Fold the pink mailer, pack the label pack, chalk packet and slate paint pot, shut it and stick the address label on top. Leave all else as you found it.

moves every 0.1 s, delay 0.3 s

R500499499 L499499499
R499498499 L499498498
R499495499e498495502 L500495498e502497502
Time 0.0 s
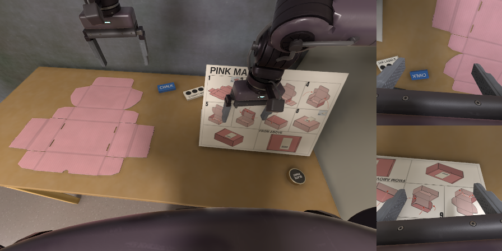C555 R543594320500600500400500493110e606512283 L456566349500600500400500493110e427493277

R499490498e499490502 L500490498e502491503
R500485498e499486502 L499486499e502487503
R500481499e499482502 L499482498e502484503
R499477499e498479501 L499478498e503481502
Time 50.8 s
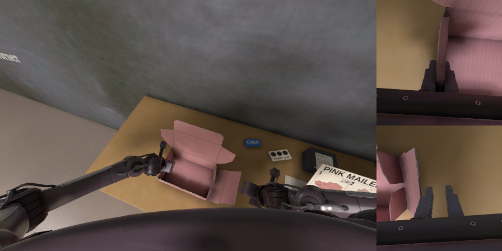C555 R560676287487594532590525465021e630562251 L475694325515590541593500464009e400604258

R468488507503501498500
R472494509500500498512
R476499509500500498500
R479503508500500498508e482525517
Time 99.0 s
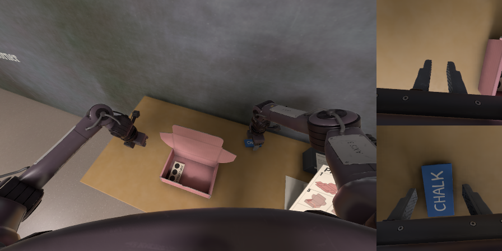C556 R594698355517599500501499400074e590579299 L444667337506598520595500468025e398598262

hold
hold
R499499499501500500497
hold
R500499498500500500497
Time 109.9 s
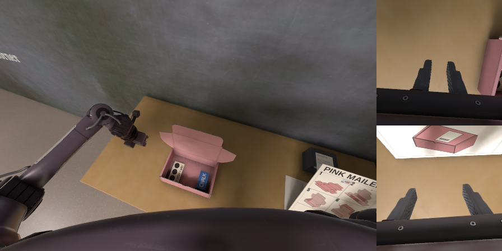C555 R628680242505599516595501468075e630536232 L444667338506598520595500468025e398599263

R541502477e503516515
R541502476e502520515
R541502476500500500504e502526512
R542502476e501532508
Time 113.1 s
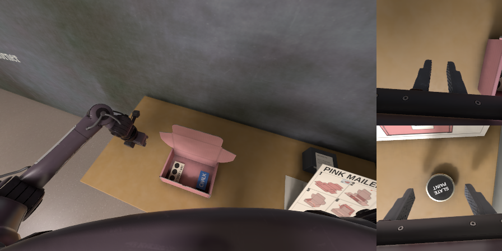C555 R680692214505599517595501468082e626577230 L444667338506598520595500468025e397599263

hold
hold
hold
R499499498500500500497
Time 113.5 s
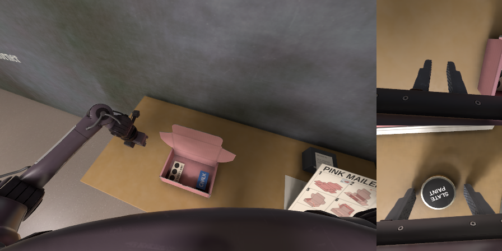C555 R680699214505598516595500468079e621585224 L444667338506598520595500468025e398599263

hold
hold
hold
R499499500
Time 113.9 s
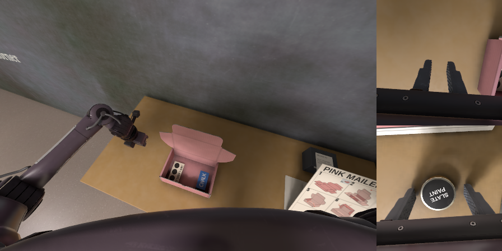C555 R680699214505598516595500468079e620585224 L444667338506598520595500468025e397599263

R499499500500500500497
hold
R499499499500500500497
hold
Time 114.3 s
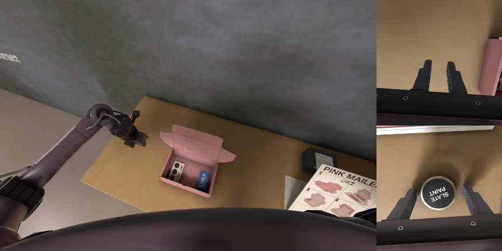C555 R680699214505599516595500468076e620585224 L444667338506598520595500468025e398599263

R499499499500500500497
hold
R499499499500500500497
hold
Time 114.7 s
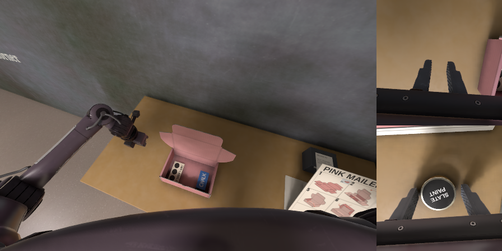C555 R680699214505599516595500468070e621585224 L444667338506598520595500468025e397599263

R499499499500500500497
hold
R499499499500500499497
hold
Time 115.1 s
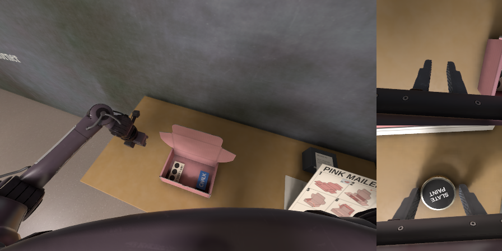C555 R680699214505599516595500468064e620585224 L444667338506598520595500468025e397599263

R500499500500500500497
hold
R498499499501500500497
hold
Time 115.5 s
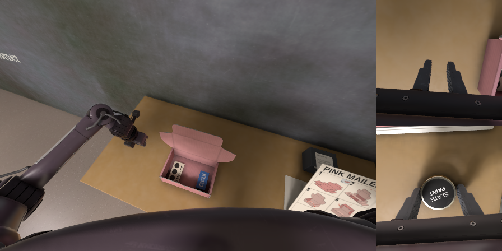C555 R680699214506599516595499468058e621585225 L444667338506598520595500468025e398599263

hold
R500499500500500500497
hold
hold
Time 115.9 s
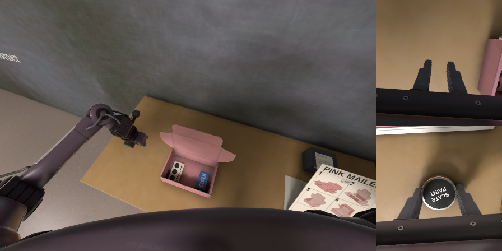C555 R680699214505598516595500468053e621585224 L444667338506598520595500468025e397599263

hold
hold
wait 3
R496488501
R495476501
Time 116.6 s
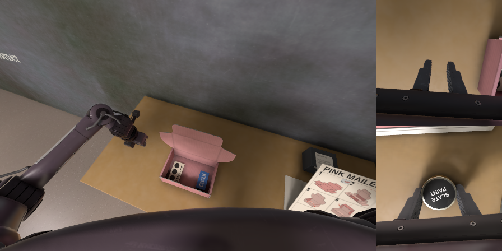C555 R680699214505599516595500468053e620586223 L444667338506598520595500468025e397599263

R497468502
R486476506
R474484511
R465489515
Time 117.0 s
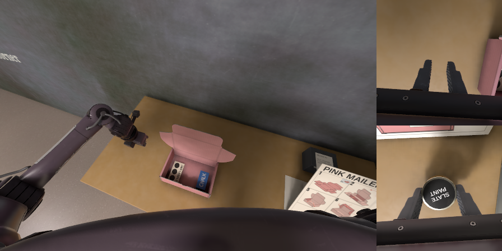C555 R679693215505599516595500468053e625579232 L444667338506598520595500468025e397599263

R460492518
R456494520
R455495521
R456495521
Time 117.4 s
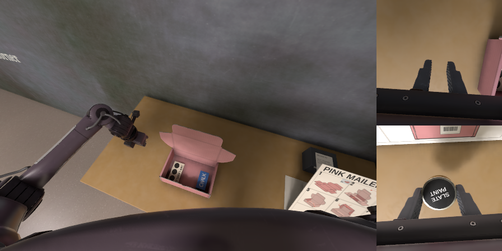C555 R668686221506598516595500468053e631561241 L444667338506598520595500468025e397599263

R457494520e499476495
R457494520
R457495521
R458495520
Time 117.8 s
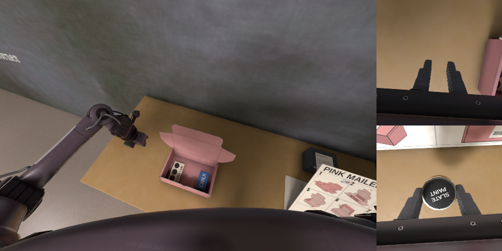C555 R649684230506598516595500468053e632546242 L444667338506598520595500468025e398599263

R458494521
R458494521
R457494520
R457494520
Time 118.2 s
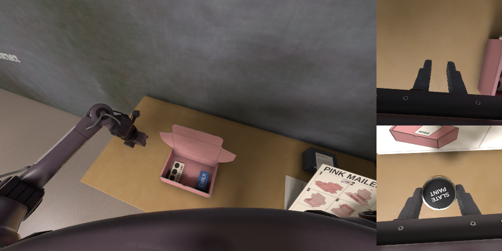C555 R630681240506599516595500468053e631539240 L444667338506598520595500468025e398599263

R458495520
R458495520
R458494520
R458494520
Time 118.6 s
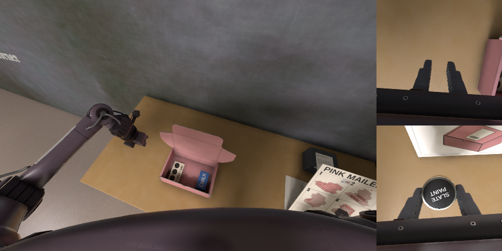C555 R612679249506599516595500468053e631537240 L444667338506598520595500468025e398599263

R457495521
R457495521
R458494520
R459494520
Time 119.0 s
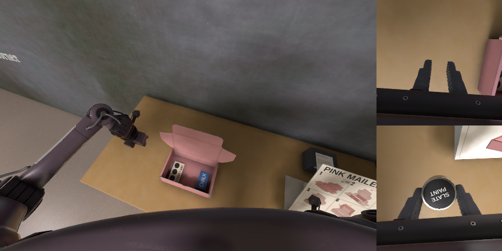C555 R593677258506599516595500468053e632542241 L444667338506598520595500468025e398599263

R458495520
R458496520
R458497520e487542531
R458497521e481546537
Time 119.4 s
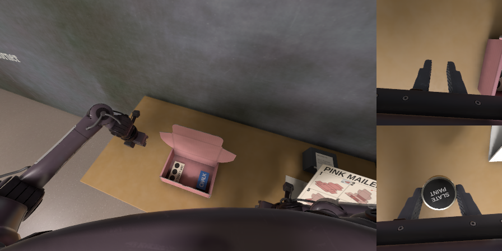C555 R575675268506598516595500468053e632553245 L444667338506598520595500468025e398599263

R459498522
R459500520
R459500520
R459500520
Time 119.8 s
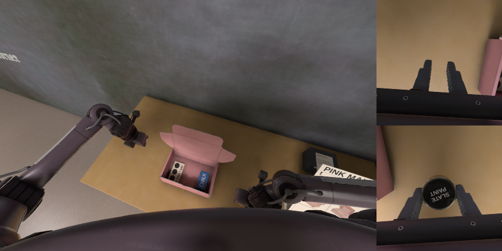C555 R556673278505598517595501468053e626571258 L444667338506598520595500468025e398599263

R459501520e454525539
R459501520e453509546
R459501521e453498547
R459501521e453492544
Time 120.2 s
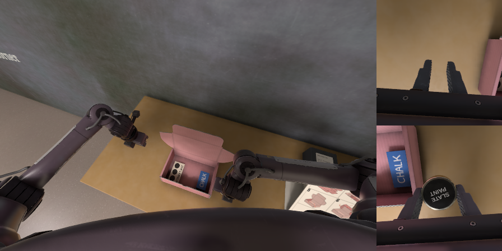C555 R537674287505599516595501468053e610590272 L444667338506598520595500468025e398599262

R460500521e453485540
R460500520e453481535
R459500520e452479529
R466500517e459481521
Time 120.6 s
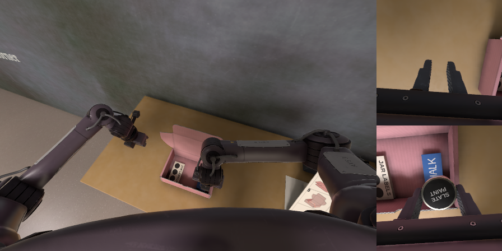C555 R519674297506598516595500468053e589591292 L444667338506598520595500468025e398599262

R483499509e479489510
R497499502e495497502
R502499499
hold
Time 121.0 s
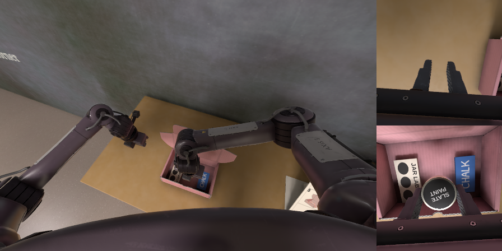C555 R504675306506598516595500468053e570583305 L445667337506598520595500468025e399599262

hold
hold
R501500499
hold
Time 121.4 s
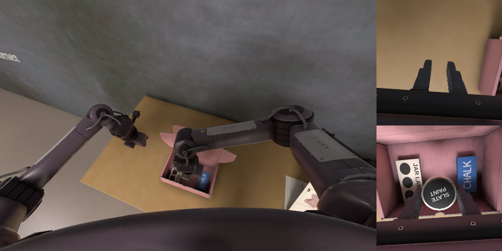C555 R503675306505599516595500468053e568582305 L444667338506598520595500468025e398599262

hold
hold
R502518501
R503537504
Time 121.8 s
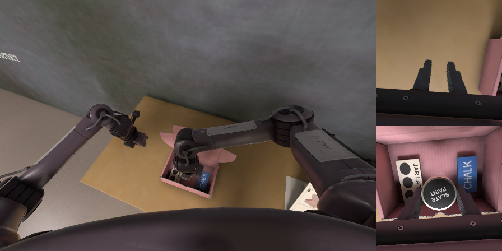C555 R503675306505599516595500468053e569582305 L445667338506598520595500468025e399599262

R503541503
R502537503
R501530501
R501521499
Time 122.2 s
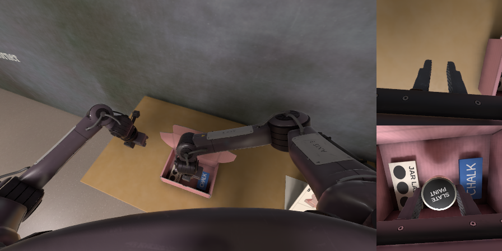C555 R504686307506599516595500468053e568585304 L444667338506598520595500468025e398599262

R501510499
hold
hold
R501499499500500500507
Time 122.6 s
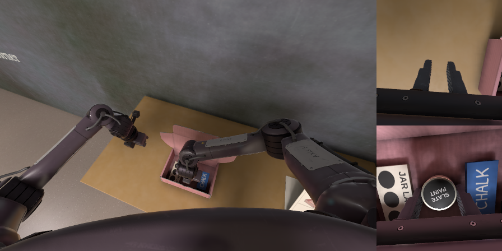C555 R504697308506599516595500468053e566591301 L445667338506598520595500468025e398599262

hold
hold
hold
hold
hold
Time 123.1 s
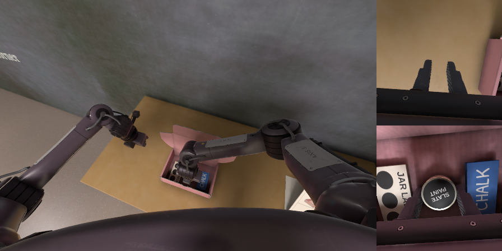C555 R504698308506599516595500468054e565591301 L444667338506598520595500468025e398599262

R501479498
R500458497e508483510
R500451496500498500500
R499453494500495500497
R500462495500490500500
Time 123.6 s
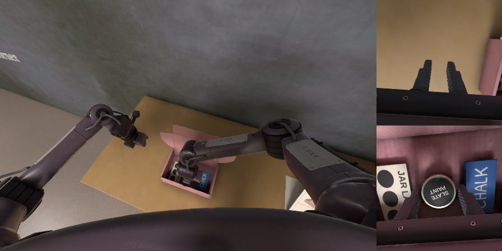C555 R504694307506599516595500468060e567590301 L445667338506598520595500468025e398599262

R501472497500484500500e504479509
R501480499500482500500e504479508
R501484499500482500497
R501487499500482500500
